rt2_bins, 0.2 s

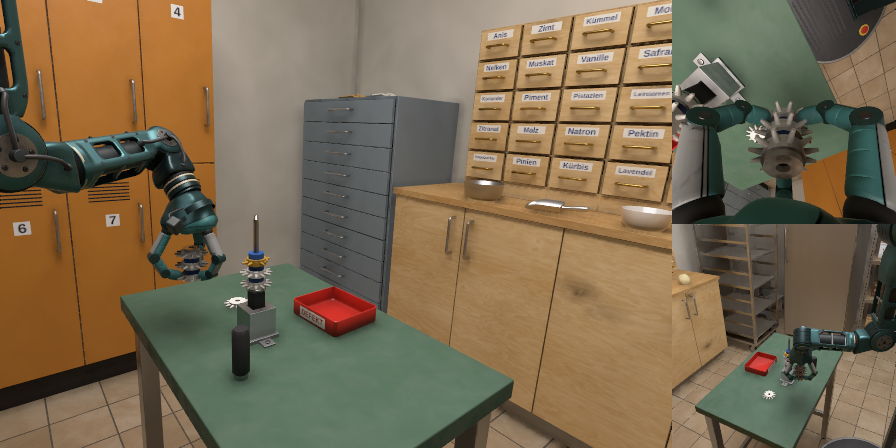R 338 37 110, 0 0 -100, -35 94 0, 35, tips 0 -26 138, 23 13 138, -23 13 138. Base. Camera 25 -658 391, 68 69 -23, 72 -69 4

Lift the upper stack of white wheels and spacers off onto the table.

0 126 132 91 127 127 124 220 128 128 128 128 128 128 128 128 128 128 128 128
